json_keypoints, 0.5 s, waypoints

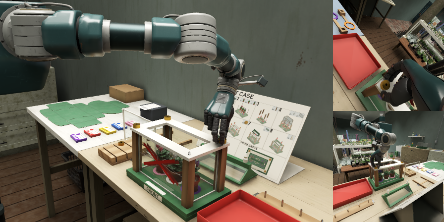R 536 -304 213, 0 0 -100, -92 -39 0, 31, tips 15 24 124, 23 70 125, 6 70 125, -10 40 66, -22 39 59. Base. Camera -129 -849 565, 60 74 -30, 78 -63 1
{"arm": {"points": [535.0, -303.8, 333.3, 558.9, -294.2, 213.4, 512.1, -313.7, 213.2], "thumb": [14.7, 24.1, 124.5], "index": [23.4, 69.7, 125.0], "middle": [6.0, 69.7, 124.9], "ring": [-9.8, 40.3, 65.8], "little": [-21.6, 38.8, 59.1]}, "base": [0.0, 0.0, 0.000]}

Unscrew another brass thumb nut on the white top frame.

{"arm": {"points": [534.2, -304.4, 333.5, 553.8, -321.5, 213.6, 516.2, -286.9, 213.5], "thumb": [14.6, 24.0, 124.0], "middle": [6.0, 69.3, 124.8], "ring": [-9.9, 40.7, 64.9], "little": [-21.2, 39.0, 58.7]}, "base": [-0.2, -0.8, -0.001]}
